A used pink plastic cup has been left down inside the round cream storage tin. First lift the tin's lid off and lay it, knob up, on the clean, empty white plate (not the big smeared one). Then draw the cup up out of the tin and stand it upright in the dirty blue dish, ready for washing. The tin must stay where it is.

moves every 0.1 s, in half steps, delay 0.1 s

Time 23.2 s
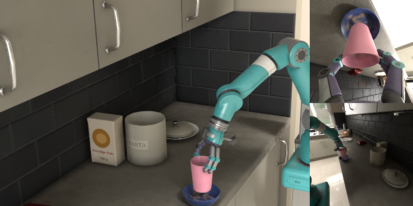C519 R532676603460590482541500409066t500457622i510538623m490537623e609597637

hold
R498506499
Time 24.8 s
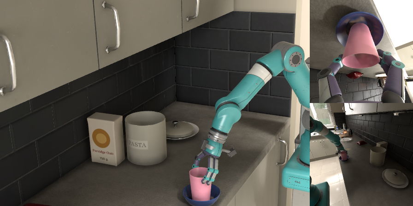C519 R531686602459589480541498409066t500457622i510538623m490537623e605599636

R504500502t500498500i500502500m500502500
R504496502t500497500i500504500m500504500
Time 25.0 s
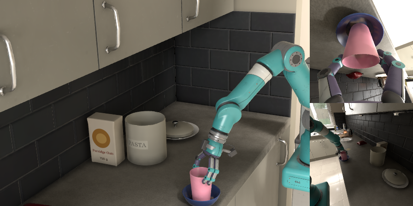C519 R532686602460589480541498409068t500456622i510539623m490539623e605599636

R507488504t500496500i500505500m500505500
R516478508t500489500i500513500m500514500
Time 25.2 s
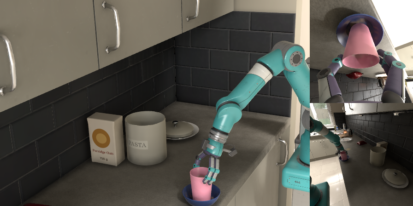C519 R533685603459589480541498409073t500454622i510542623m490541623e606599636

R524468510i500515500m500516500
R531460513t500491500
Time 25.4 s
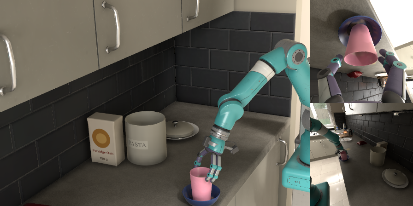C519 R535682604459589480541498409090t500447622i510551624m490551624e609597638

R539454517t500494499
R546452520t500497500
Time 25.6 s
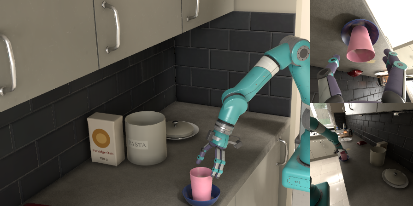C519 R539677605459589480541498409099t500443622i510556624m490556623e614594640

R549452522t500499500
R546458520501500498500t500501500
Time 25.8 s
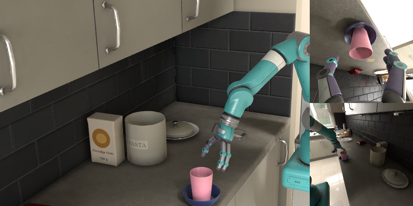C519 R544672608459589480541498409100t500442622i510556624m490557623e620591643

R540464519t500501500
R529474514
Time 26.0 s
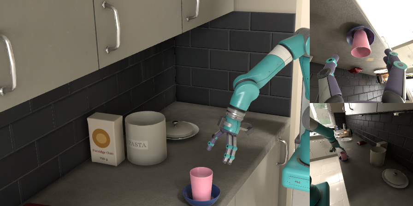C519 R548669610459589480541498409100t500442622i510556624m490557623e626590645

R518484509
R508492502
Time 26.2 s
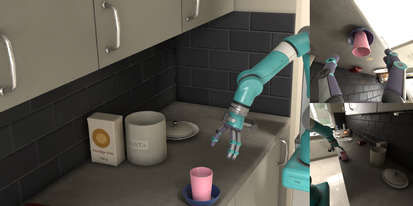C519 R550667611459589480541498409099t500443622i510556624m490557623e628589646

hold
R500500500
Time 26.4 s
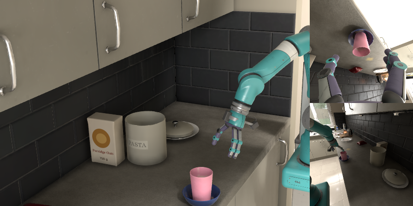C519 R551666611460589480541498409099t500443622i510556624m490557623e629589646

hold
hold
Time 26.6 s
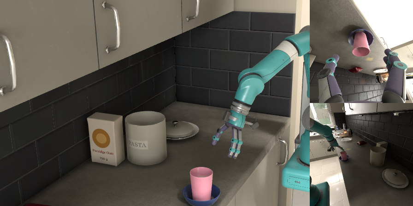C519 R551666611460589480541498409099t500443622i510556624m490557623e629589646

hold
hold
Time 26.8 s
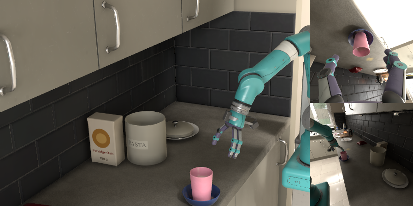C519 R551666611460589480541498409099t500443622i510556624m490557623e629589646

hold
hold
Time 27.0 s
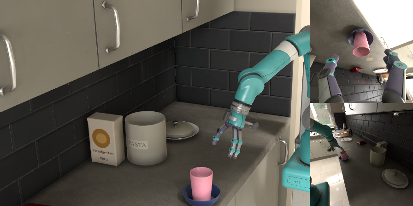C519 R551666611460589480541498409099t500443622i510556624m490557623e629589646

hold
hold
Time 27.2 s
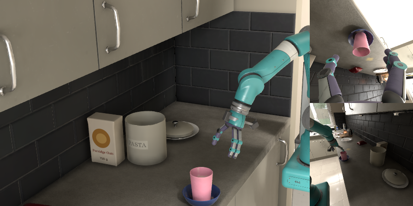C519 R551666611460589480541498409099t500443622i510556624m490557623e629589646

done
